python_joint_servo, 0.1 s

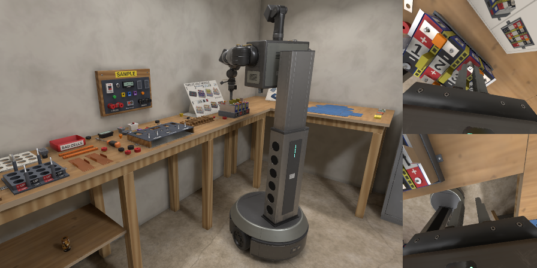R joints 106 38 -118 109 -69 6 -44, 500 -290 1032, 0 0 -100, 38 -92 0, 27. L joints 91 -17 -115 43 -73 19 27, 591 -43 981, 0 0 -100, 80 -60 0, 14. Torso joints 840. Base. Camera -1140 1154 1321, 84 -44 -30, -46 -89 0
right.servo_j([1.848, 0.670, -2.062, 1.895, -1.204, 0.109, -0.771])
right.gripper.move(0.027)
left.servo_j([1.590, -0.303, -2.012, 0.755, -1.266, 0.336, 0.468])
left.gripper.move(0.014)
torso.move(0.840)
base.move(0.000, 0.000, 0.000)

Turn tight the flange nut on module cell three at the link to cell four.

right.servo_j([1.852, 0.670, -2.061, 1.894, -1.206, 0.112, -0.772])
left.servo_j([1.571, -0.304, -1.961, 0.721, -1.305, 0.291, 1.011])
torso.move(0.839)
